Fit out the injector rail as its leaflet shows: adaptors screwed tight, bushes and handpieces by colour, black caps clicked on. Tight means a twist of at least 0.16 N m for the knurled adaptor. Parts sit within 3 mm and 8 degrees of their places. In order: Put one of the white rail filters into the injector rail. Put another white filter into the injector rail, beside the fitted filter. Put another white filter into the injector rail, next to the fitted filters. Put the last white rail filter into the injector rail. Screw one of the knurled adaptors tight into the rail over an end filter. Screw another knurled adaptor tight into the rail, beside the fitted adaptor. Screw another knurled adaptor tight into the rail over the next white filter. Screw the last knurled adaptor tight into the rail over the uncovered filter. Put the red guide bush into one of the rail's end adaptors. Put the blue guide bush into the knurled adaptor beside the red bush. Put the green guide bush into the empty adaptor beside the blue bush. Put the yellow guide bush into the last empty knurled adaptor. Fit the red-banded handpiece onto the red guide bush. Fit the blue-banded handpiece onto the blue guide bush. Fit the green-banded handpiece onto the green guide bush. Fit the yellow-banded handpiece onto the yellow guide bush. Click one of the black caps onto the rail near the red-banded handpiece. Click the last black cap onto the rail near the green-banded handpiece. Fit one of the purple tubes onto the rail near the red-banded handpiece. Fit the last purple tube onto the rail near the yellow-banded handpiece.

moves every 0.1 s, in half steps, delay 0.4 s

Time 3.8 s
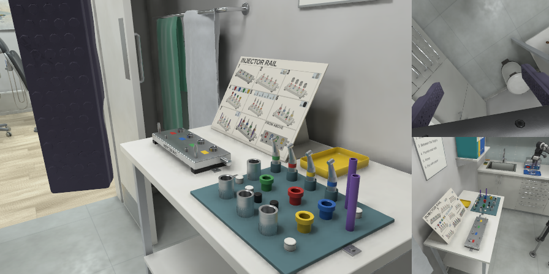C519 R488513262500600500488500599110e446497195

hold
B502502502
B506506508
B512513516
B519519525
B525525532
B529531538
B532536544
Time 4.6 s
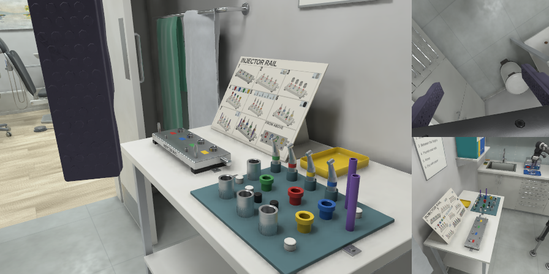C519 R489513266500600500487500599110e447497197

B536539549
B538542552
B540544554
B540544554
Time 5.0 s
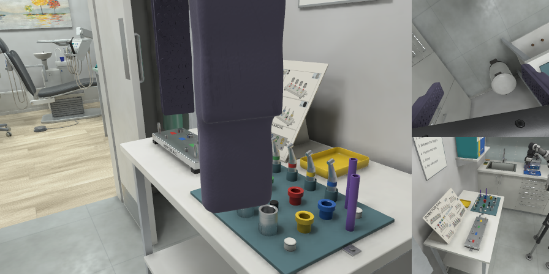C519 R498513292500600500477500597110e461497217

B540543554
B538542552
B536540550
B533536545
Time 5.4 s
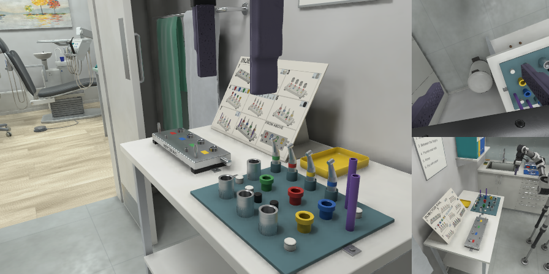C519 R504513335500600500462500593110e480497254

B530532540
B525527533
B520521526
B514514519
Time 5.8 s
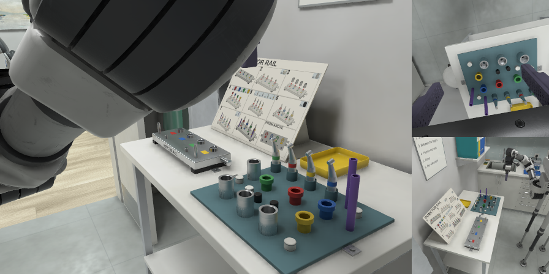C519 R505513377500600499448501586110e493497294

B508507511
hold
hold
hold
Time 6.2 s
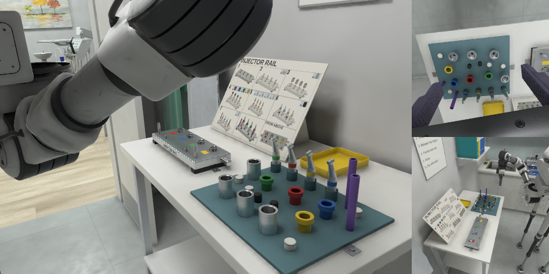C519 R502513403500600499441501581110e498497322

hold
hold
R507518511500500500460
R514538525500500500460
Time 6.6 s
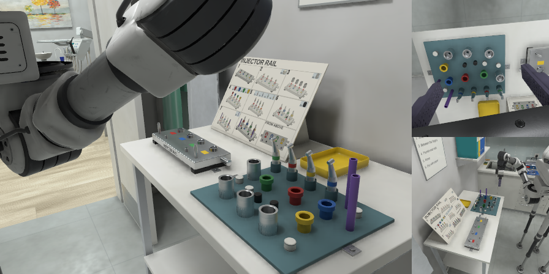C519 R501513405500600499440500580110e499497326

R522560542500500500460
R529576554
R532586559e533524535
R532588561e532524537
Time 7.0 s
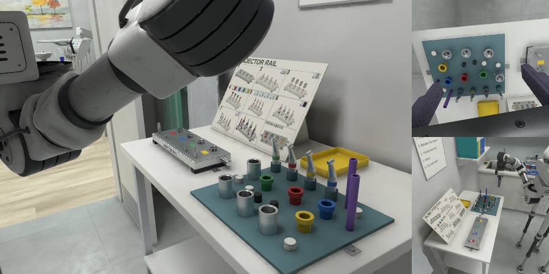C519 R502516407500600500440500580110e499497327

R529590558e532530537
R529596552500500500460e531538535
R524600544500500500460e529540529
R520602538502500500460e524544524
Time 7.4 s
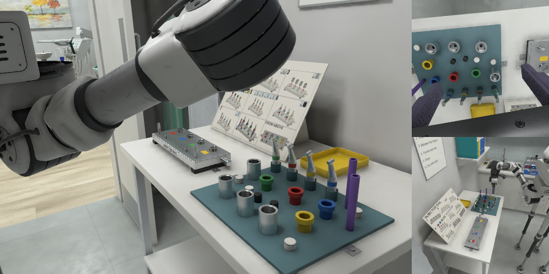C519 R508532418499600499440501580109e506502333

R515606531
R512606523
R507594513
R505576506
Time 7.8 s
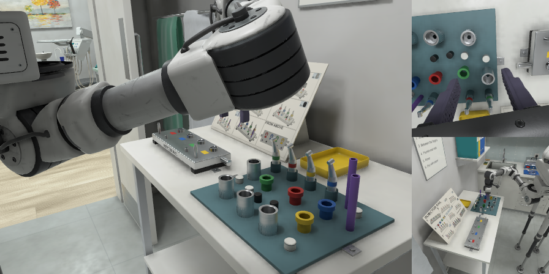C519 R514553429499600498440501580051e513509341

R500548502
R500526502
hold
R500502500
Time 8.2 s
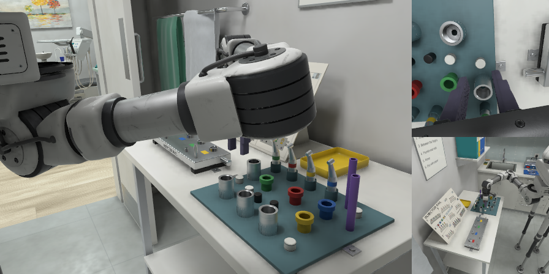C519 R516574433499600499440500580033e517519344

hold
hold
R500516500
R502532500
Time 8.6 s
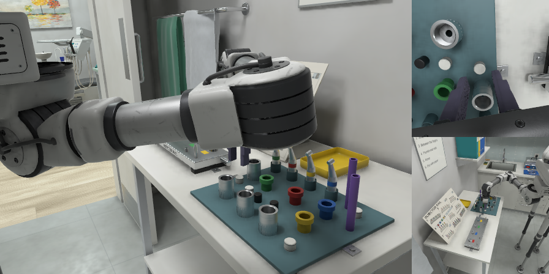C519 R516579433499600499440500580033e517523344

R502542500
R502542500
R500540500
R500532500
R500518500
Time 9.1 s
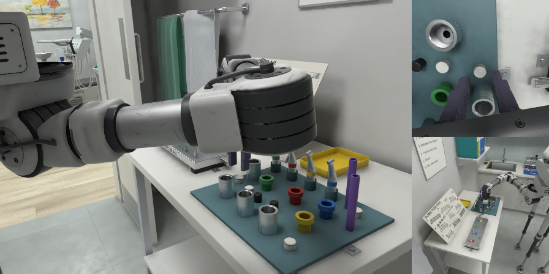C519 R517583433499600499440500580033e517524344

hold
hold
R500498500500500500483
hold
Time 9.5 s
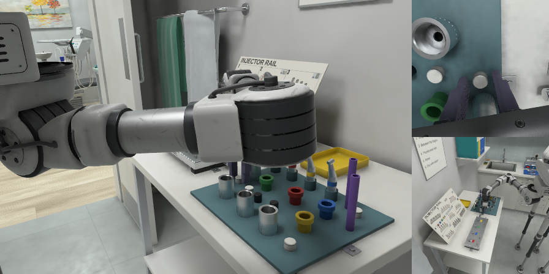C519 R517591433499600499440500580033e518528344

R500500500
hold
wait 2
R500496500
R498480504500500500495
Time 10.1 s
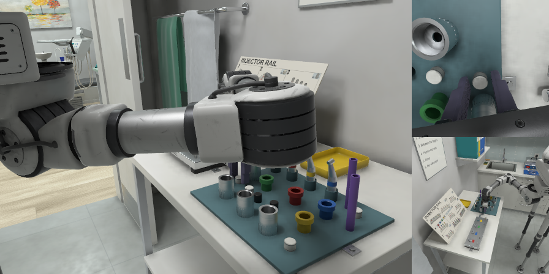C519 R517591433499600499440500580023e518529344

R495460513
R483446538
R470446563
R462458586
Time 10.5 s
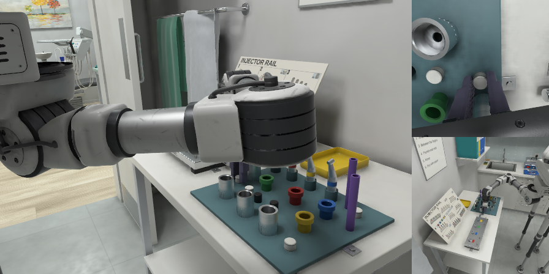C519 R517590433499600499440500580019e518529344

R457474594
R453486599
R453490599
R455492601
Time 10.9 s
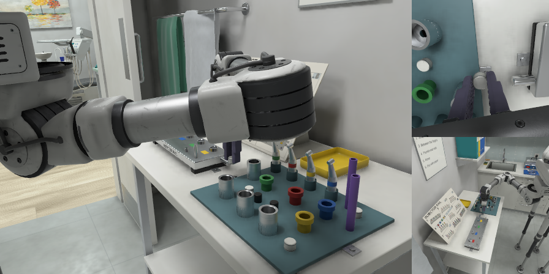C519 R512580443500600499440500580019e520523352

R455494601
R453496601
R453496599
R453494599
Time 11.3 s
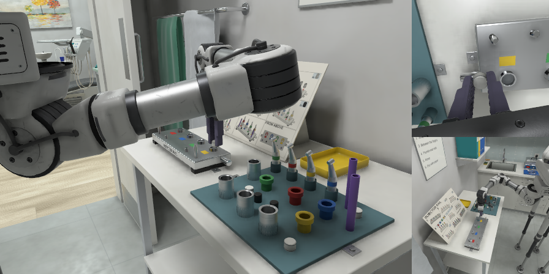C519 R502576464499600499440501580019e521520374

R455494601
R455494601
R455494599
R455496599
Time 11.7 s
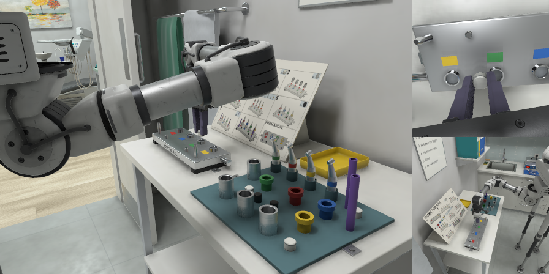C519 R492575486499600499440501580019e518519397

R457500596
R463510582
R473522561502500498500
R487524533
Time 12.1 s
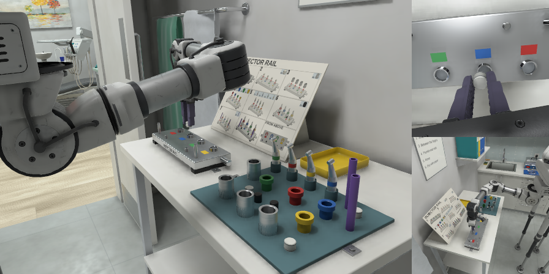C519 R483574507499600499440501580019e509520419

R497518512
hold
R502504498
hold
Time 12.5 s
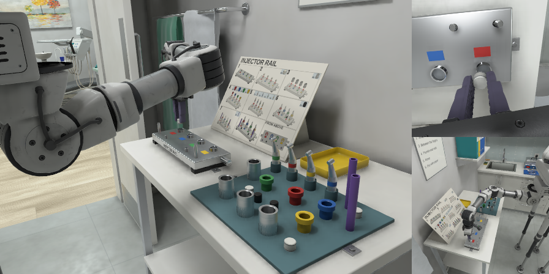C519 R475577523500600499440501580019e497522435

R500500500
R500500500
R500510500
R500518498
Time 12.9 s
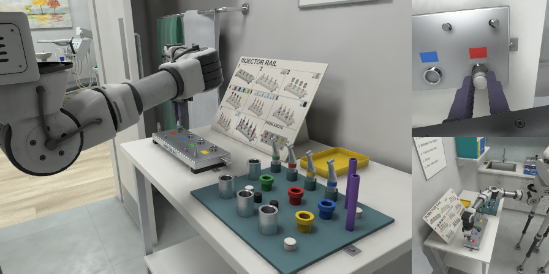C519 R475579523500600499440500580019e496523436

R500518498
R500514500
R500512500
R500510500
hold
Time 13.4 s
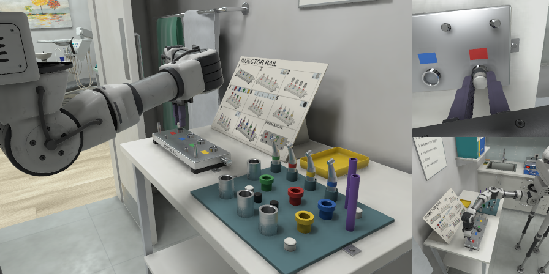C519 R475581523500600499440501580019e496524436

hold
R500502500500500500514
hold
hold
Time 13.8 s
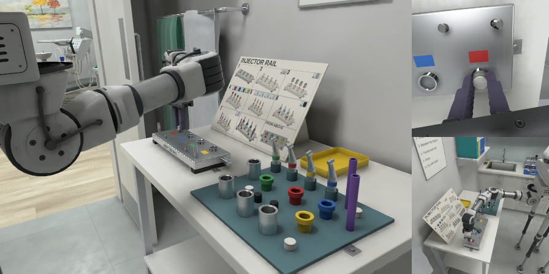C519 R475583523500600499440500580019e496525436

hold
hold
hold
R500488498
R501468494500502500500
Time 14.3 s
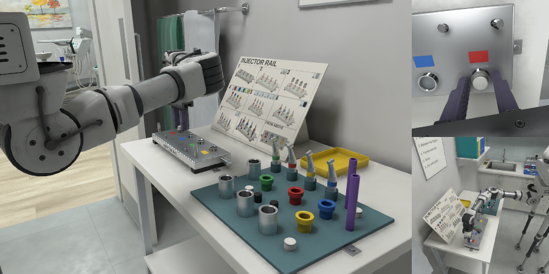C519 R475583523500600499440500580033e497526436

R512454475500508500500
R525450443500516500500
R539460418498524500500
R543474404498528500500
R545490397500530500500
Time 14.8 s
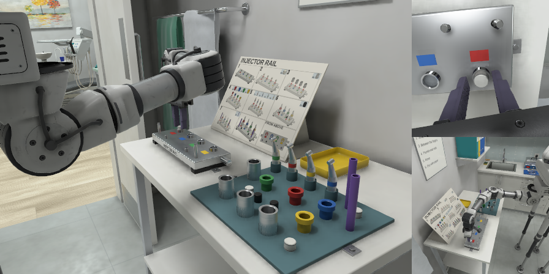C519 R475580522500600499440500580033e497524435

R545498395500530502500
R545502395498530502500
R545504397498530500500
R547504397498530500500
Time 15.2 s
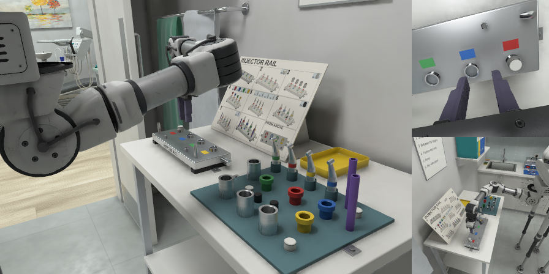C519 R482572507500600499454501589033e507518421

R547502397498530502500
R547502395498530502500
R545504395498530500500
R545504397500530500500
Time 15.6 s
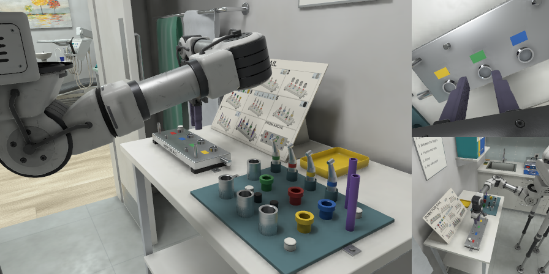C519 R492572485500600500474500597033e517516399

R545502397500530500500
R545504397498530500500
R545504397498530500500
R547504399500530500500
